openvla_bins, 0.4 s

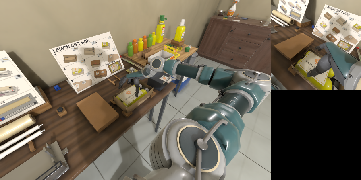R -40 3 634, -30 84 45, -86 -44 27, 96, tips 15 -9 124, 23 101 126, 6 104 125, -10 41 64, -22 40 58. Base. Head -56 45. Camera 559, 0 -70 -71

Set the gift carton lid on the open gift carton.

81 141 115 158 73 63 255 128 128 128 128 128 128 128 128 128 128 127 129 128 128 129 128 128 128 128 128
